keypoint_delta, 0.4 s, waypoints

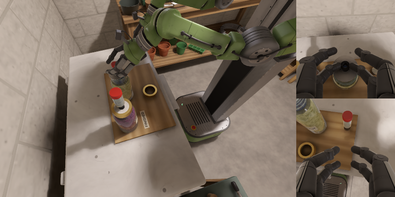R -57 423 575, -45 87 -23, -45 0 89, 22, tips 18 -19 147, 18 19 147, -18 19 146, -18 -19 147. L -151 375 378, -79 60 -13, -16 0 99, 36, tips 18 26 147, 18 -26 147, -18 -16 145, -18 15 145. Base. Camera 586, -3 85 53, 100 3 0

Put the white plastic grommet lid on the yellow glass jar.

R500500500498500504502500496t500500501i500501499m500500500r500500499 L501508500500499505501499496i500500500m500517493r500484493 B500500500
